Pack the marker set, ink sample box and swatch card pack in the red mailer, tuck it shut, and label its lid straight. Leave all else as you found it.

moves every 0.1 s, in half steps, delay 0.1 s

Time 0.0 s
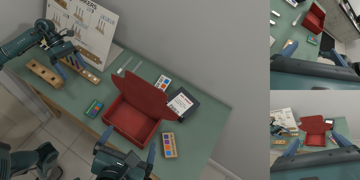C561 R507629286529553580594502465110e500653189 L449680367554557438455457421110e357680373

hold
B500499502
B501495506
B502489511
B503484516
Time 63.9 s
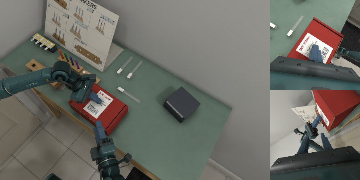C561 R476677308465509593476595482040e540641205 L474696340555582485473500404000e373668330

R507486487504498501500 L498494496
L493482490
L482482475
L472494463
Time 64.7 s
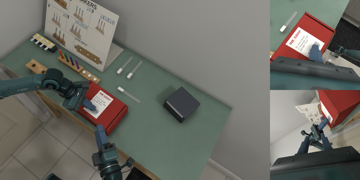C561 R478673305464505593475596485040e541642200 L468696332555582485473500404000e366669329

hold
hold
L500488500
L497466500500500500510
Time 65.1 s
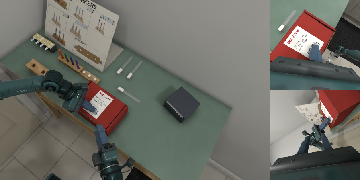C561 R478673305464505593475596485040e541642200 L468697332556582485473500404000e366670329

L483440506500496500508
L464426513500490500521
L441430522500482500500
L425442528500478500524
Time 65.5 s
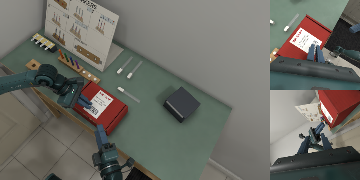C561 R478673305464505593475596485040e541642200 L464686333556582487477500403010e363665330

L416450532500478500500
L422456529499478501512
L439466522499482501500
L458476516500488500500
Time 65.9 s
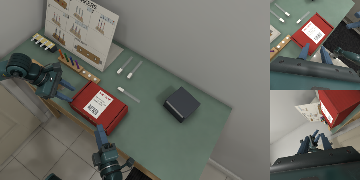C561 R478673305464505593475596485040e541642200 L447675339557582496493500400040e349659328

L479488508
hold
hold
hold
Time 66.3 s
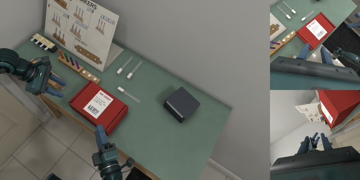C561 R478673305464505593475596485040e541642200 L442671341557582499499500400040e344658327

hold
hold
hold
hold
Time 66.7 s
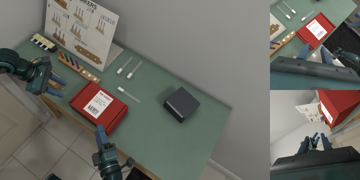C561 R478673305464505593475596485040e541642200 L442672341557582499498500400040e344658327

hold
hold
hold
hold
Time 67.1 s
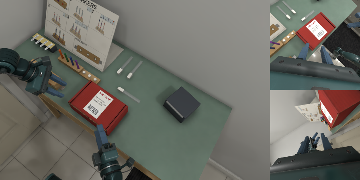C561 R478673305464505593475596485040e541642200 L442672341557582499498500400040e344658327

done
